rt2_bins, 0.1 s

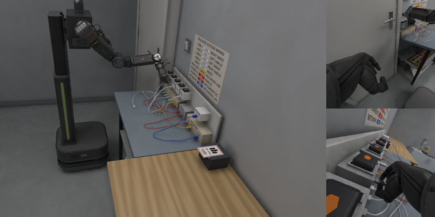R 631 -355 120, 30 -15 -94, -13 -99 11, 1, tips 13 29 90, 15 47 92, 6 38 53, -8 36 47, -18 35 43. L 269 318 181, -14 -51 -85, -96 26 0, 11, tips 14 -23 90, 14 -56 91, 5 -36 62, -9 -34 56, -18 -33 50. Base. Camera 5 -1889 843, 32 81 -49, 94 -32 10

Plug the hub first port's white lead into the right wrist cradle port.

0 129 128 128 128 128 126 255 128 128 128 128 128 128 128 128 128 128 128 128 128 128 128 128 128 128 128 128 128 222 128 128 128 128 128 128 128 128 128 128 128 128 128 128 128 128 128 128
